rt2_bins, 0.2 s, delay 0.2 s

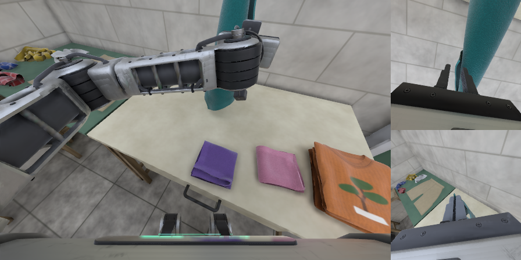R 585 -115 1350, 79 39 -47, 44 -90 -1, 3. L 501 -138 1116, 92 -37 -14, 38 93 0, 27. Base. Head 0 52. Camera 115 0 1237, 62 0 -79, 0 -100 0

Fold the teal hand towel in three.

0 128 128 128 128 128 128 250 128 128 128 128 128 128 192 128 128 128 128 128
